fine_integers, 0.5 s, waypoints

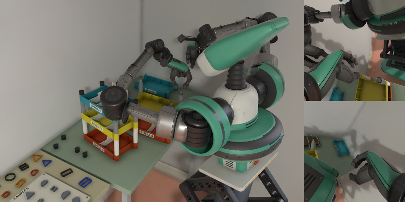R 373 -169 350, 8 -4 -100, 79 -60 8, 24, tips 15 27 124, 24 67 125, 6 66 125, -10 40 66, -21 39 59. L 339 -59 290, -3 -9 -100, 61 79 -9, 24, tips 15 -28 124, 24 -66 125, 6 -66 125, -10 -40 66, -21 -40 59. Base. Camera -403 924 978, 57 -62 -53, -72 -69 3
37292,-16923,35037,27520,13626,758,2415,1484,2735,12425,2399,6661,12533,594,6639,12484,-971,3983,6626,-2126,3924,5934,33850,-5945,29027,10073,29686,-1458,2353,1501,-2755,12436,2369,-6616,12542,647,-6600,12502,-1003,-3973,6558,-2136,-3955,5930,0,0,0

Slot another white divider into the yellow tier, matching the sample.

37730,-16858,34868,27530,13633,684,2380,1496,2757,12422,2397,6668,12531,592,6686,12481,-973,3987,6641,-2079,3947,5855,34295,-5901,28927,10078,29725,-1500,2353,1511,-2766,12434,2367,-6622,12541,644,-6605,12499,-1005,-3975,6570,-2172,-3952,5930,5298,-708,2198
